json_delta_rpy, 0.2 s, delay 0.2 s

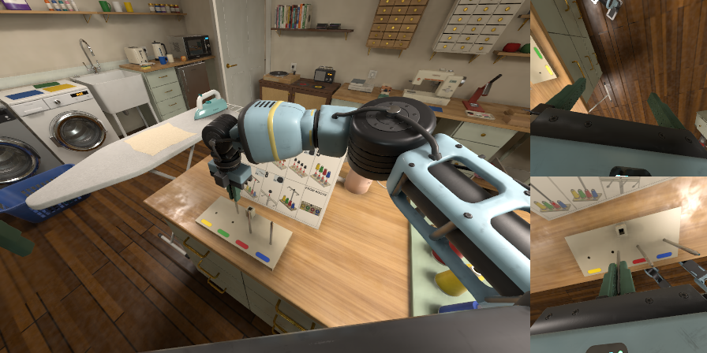R 513 49 161, -2 -2 -100, -60 -80 2, 7. L 280 396 311, 0 0 -100, -43 90 0, 110. Base. Camera 146 -8 566, 74 -7 -67, -10 -100 0

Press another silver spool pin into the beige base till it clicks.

{"right": {"position": {"x": -0.4, "y": 2.1, "z": -10.7}, "grip": 0.00}}
